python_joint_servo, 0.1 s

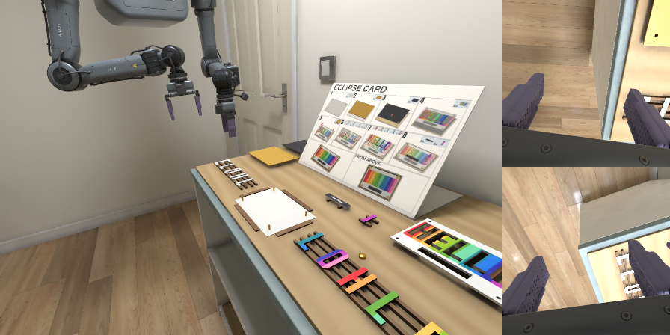R joints -8 18 -58 121 13 -99 71, 206 -16 200, 2 4 -100, 41 91 4, 94. L joints -18 9 -17 106 -41 -86 -54, 271 131 108, 0 0 -100, 91 -40 0, 94. Torso joints 757. Base. Camera 1089 -461 348, -70 60 -38, 67 74 -8
right.servo_j([-0.147, 0.314, -1.018, 2.105, 0.235, -1.722, 1.237])
right.gripper.move(0.094)
left.servo_j([-0.306, 0.153, -0.301, 1.850, -0.717, -1.495, -0.939])
left.gripper.move(0.094)
torso.move(0.757)
base.move(0.000, 0.000, 0.000)

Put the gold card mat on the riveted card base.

right.servo_j([-0.150, 0.314, -1.015, 2.107, 0.236, -1.721, 1.233])
left.servo_j([-0.304, 0.154, -0.305, 1.849, -0.715, -1.496, -0.936])
base.move(0.023, -0.026, 0.099)
